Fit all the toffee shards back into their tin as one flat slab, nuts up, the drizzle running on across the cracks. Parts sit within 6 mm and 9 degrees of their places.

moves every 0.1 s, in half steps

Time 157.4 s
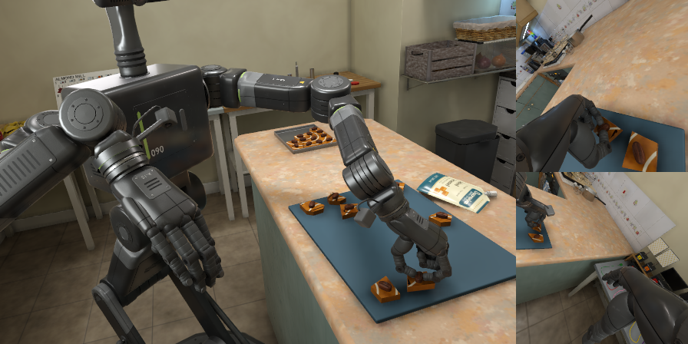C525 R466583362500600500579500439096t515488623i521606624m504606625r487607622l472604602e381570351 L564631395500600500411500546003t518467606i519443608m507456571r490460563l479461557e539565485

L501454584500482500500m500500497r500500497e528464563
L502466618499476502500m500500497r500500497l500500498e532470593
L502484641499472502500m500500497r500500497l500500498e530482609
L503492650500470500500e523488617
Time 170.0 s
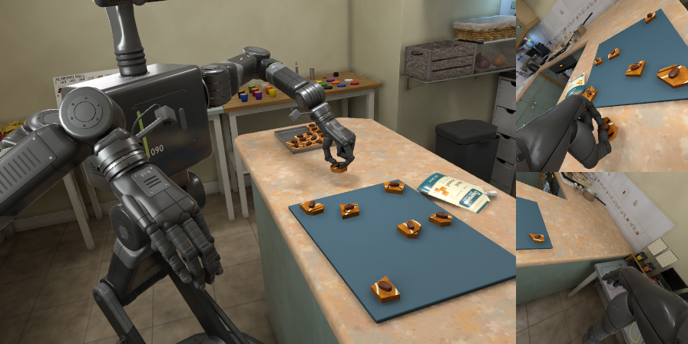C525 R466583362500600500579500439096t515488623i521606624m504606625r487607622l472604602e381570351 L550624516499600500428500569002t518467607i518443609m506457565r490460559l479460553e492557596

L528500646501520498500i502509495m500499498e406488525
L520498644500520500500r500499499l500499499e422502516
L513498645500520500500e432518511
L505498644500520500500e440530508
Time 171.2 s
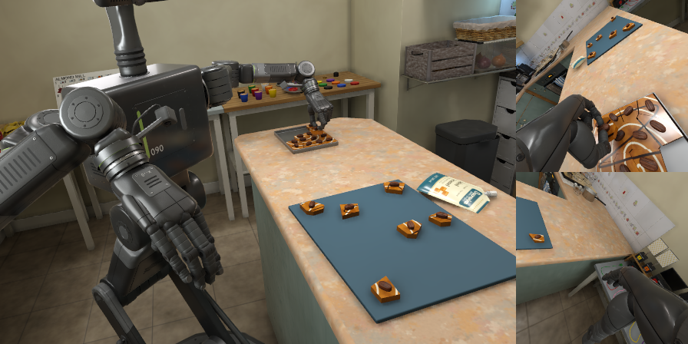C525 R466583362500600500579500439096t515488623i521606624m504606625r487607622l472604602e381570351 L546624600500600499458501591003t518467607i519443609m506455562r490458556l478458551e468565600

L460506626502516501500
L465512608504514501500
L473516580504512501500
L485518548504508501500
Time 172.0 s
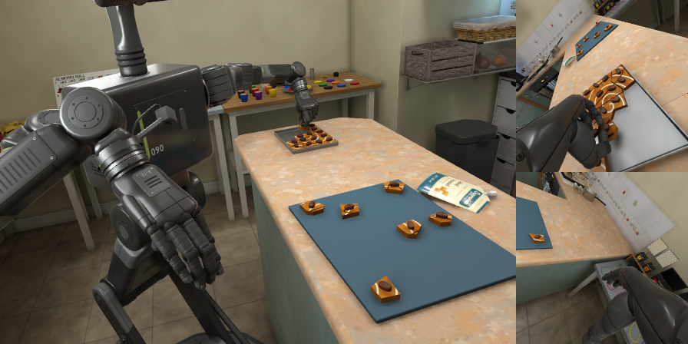C525 R466583362500600500579500439096t515488623i521606624m504606625r487607622l472604602e381570351 L537629625500600500468500595003t518467607i519443609m506455562r490458556l478458551e479568599

hold
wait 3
L500496494
hold
hold
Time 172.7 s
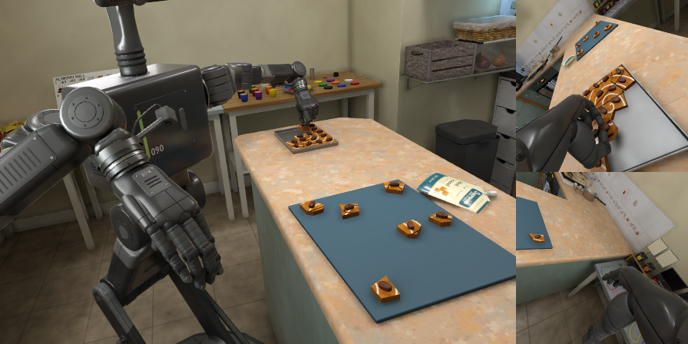C525 R466583362500600500579500439096t515488623i521606624m504606625r487607622l472604602e381570351 L538629625500600500468500595003t518467607i519443609m506455562r490458556l478458551e479568599

hold
L503504499
L503510499500498500500
L503516499
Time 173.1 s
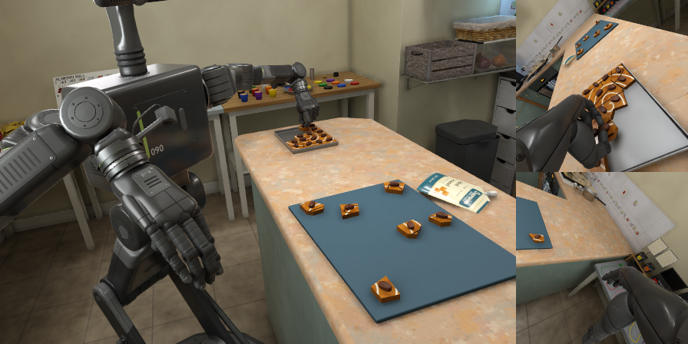C525 R466583362500600500579500439096t515488623i521606624m504606625r487607622l472604602e381570351 L538631625500600500468500595003t518467607i519443609m506455562r490458556l478458551e479568598

L501518498
L503516497
L504512495
L504508495
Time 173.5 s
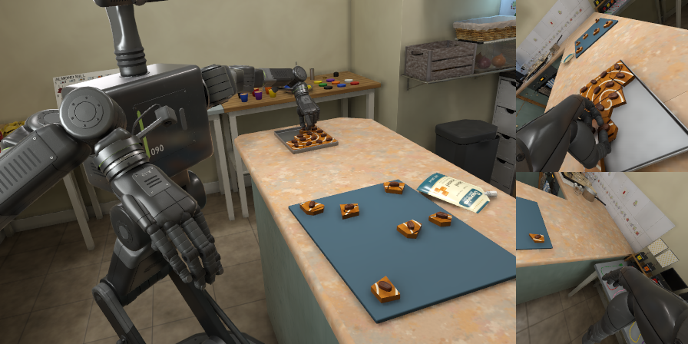C525 R466583362500600500579500439096t515488623i521606624m504606625r487607622l472604602e381570351 L538634625500600500467500594003t518467607i519443609m506455562r490458556l478458551e481570598

L501504496
hold
hold
hold
L501498498t501496498i501505497
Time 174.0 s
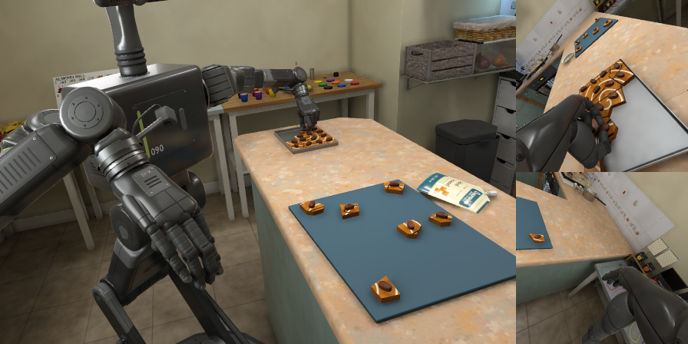C525 R466583362500600500579500439096t515488623i521606624m504606625r487607622l472604602e381570351 L538635625500600500467500594003t518467607i519443609m506455562r490458556l478458551e481571598

L501500498t501500500i500501500
Lt500501500i500499500
L501496496t500502500i500498500
L501494496t500503501i500497500
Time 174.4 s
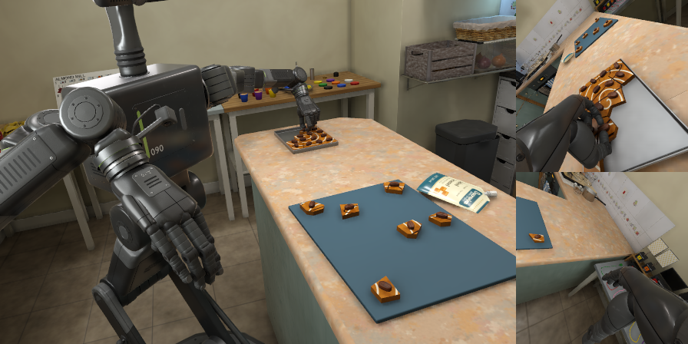C525 R466583362500600500579500439096t515488623i521606624m504606625r487607622l472604602e381570351 L539635625500600500467500594006t518469607i519441609m506455562r490458556l478458551e481571598

L501492496t500504501i500497500
L499482497t499508499i499491499m500501504r500501502l500501501
L500470494500498500500t499508500i498490499m500502507r500502506l501502505
L508460471500490500500t499504499m500502507l500501504
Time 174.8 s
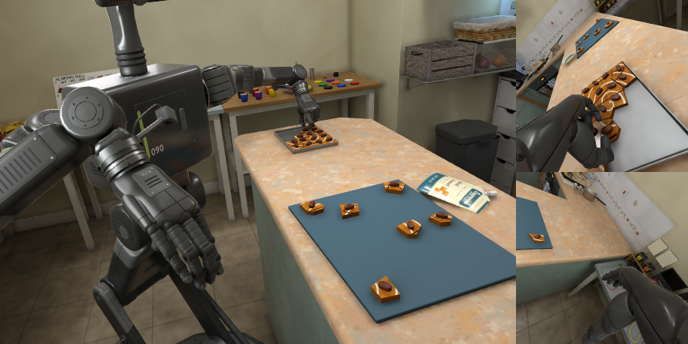C525 R466583362500600500579500439096t515488623i521606624m504606625r487607622l472604602e381570351 L539631624500600500466500594018t517477607i518432608m506457568r490459560l478460554e480570598

L517460440500480500500m500500506l500501503
L528468406500470500500t500499499m500500505r500500502l500500502e422482510
L536478379500462500500r500500502e427484507
L541488364500456500500m500500502r500500502l501500502e438480505
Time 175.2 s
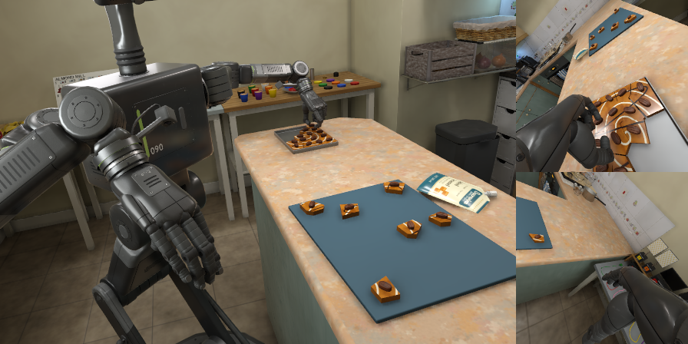C525 R466583362500600500579500439096t515488623i521606624m504606625r487607622l472604602e381570351 L544626606500600500448500585018t517477606i517430608m506457574r490460563l478460557e467566600

Re504504499 L545494359498454499500r500500502e454480503
L546498357498452499500r500500502l500500502e474474501
L545494359498454499500
L538500378498460499500l500500501
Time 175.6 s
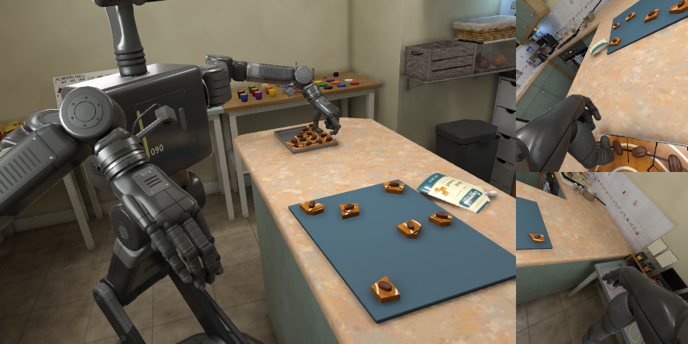C525 R466583362500600500579500439096t515488623i521606624m504606625r487607622l472604602e381570351 L553625580499600500425499566018t517477606i517430608m506457574r490460566l478460559e462560600

L531500403498468499500
L526498424501474498500
L523498430501476498500
L522498429500476500500
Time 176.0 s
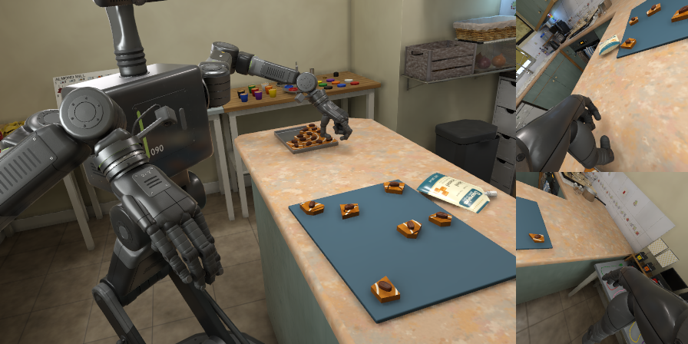C525 R466583362500600500579500439096t515488623i521606624m504606625r487607622l472604602e381570351 L558626566500600500414500551018t517477606i517430608m506457574r490460566l478461559e468551600

L523498425498476499500e550466493
L523498425500476500500e550482493
L522498427500476500500
L522500427500476500500
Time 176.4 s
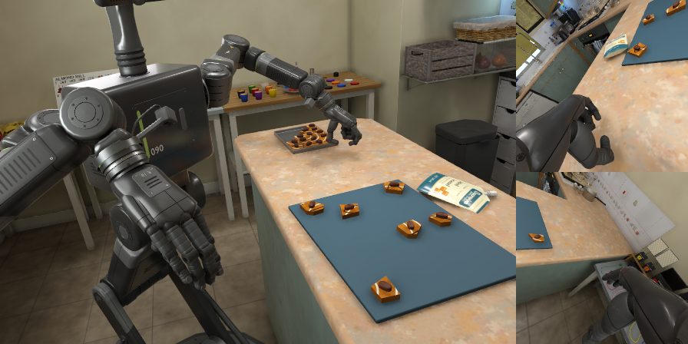C525 R466583362500600500579500439096t515488623i521606624m504606625r487607622l472604602e381570351 L562626552500600500407500538018t517477606i517430608m506457574r490460566l478461559e477547599

L523498430500476500500
L523498430500476500500
L525498426500474500500
L531498405500468500500
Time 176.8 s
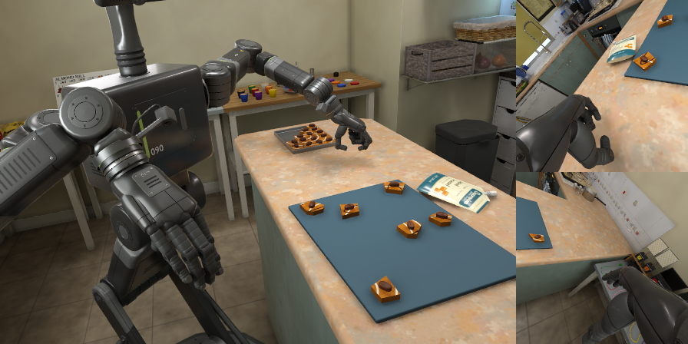C525 R466583362500600500579500439096t515488623i521606624m504606625r487607622l472604602e381570351 L566626538500600500403500522018t517477606i517430608m506457574r490460566l478461559e488552597

L540498378500460500500
L545498359500454500500
L546498357500452500500
L546498357501452498500
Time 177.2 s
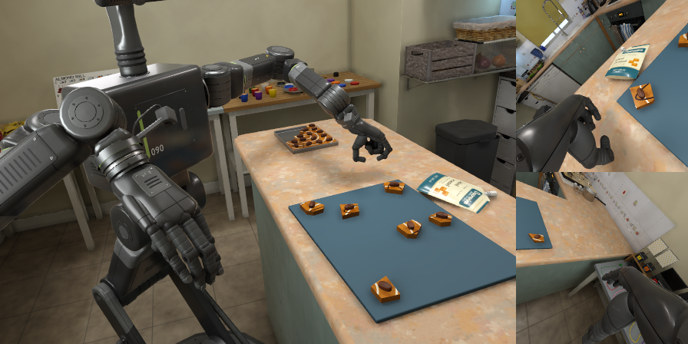C525 R466583362500600500579500439096t515488623i521606624m504606625r487607622l472604602e381570351 L575625512499600500400499493018t517477606i517430608m506457574r490460566l478461559e514558584

L543498358501452498500
L543498360500452500500e618518345
L541498358500452500500e601512333
L541496358500454500500e580508327
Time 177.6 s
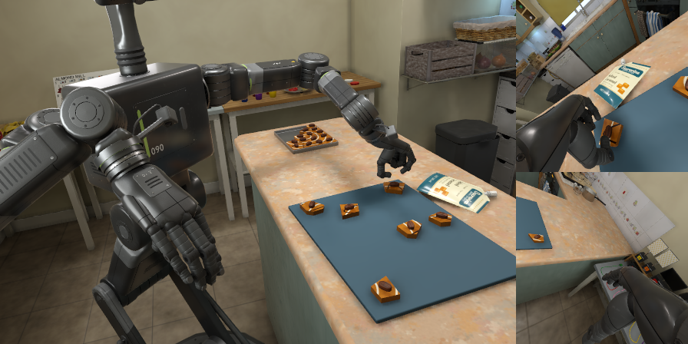C525 R466583362500600500579500439096t515488623i521606624m504606625r487607622l472604602e381570351 L584625486500600500407500462018t517477606i517430608m506457574r490460566l478461559e538562556

L541500359500454500500e559514319
L541498358500454500500e539512318
L540502361501456498500
L536508379501460498500
